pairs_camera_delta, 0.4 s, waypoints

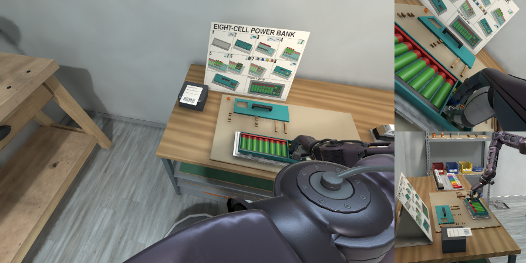R 357 76 611, 0 54 84, 21 -83 53, 15, tips 13 25 104, 19 51 105, 6 53 105, -8 34 55, -18 33 50. Base. Camera 613, 0 -55 -83

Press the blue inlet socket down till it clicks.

position x=-28 y=-51 z=+10 rotation rx=-1.3 ry=+2.5 rz=+4.2 grip=+3 thumb thumb_x=+0 thumb_y=+0 thumb_z=+0 index index_x=+1 index_y=+5 index_z=+1 middle middle_x=+0 middle_y=+1 middle_z=+1 ring ring_x=+0 ring_y=+0 ring_z=+0 little little_x=+1 little_y=-1 little_z=-1 | base forward=+0 left=+0 turn_left=+0.0
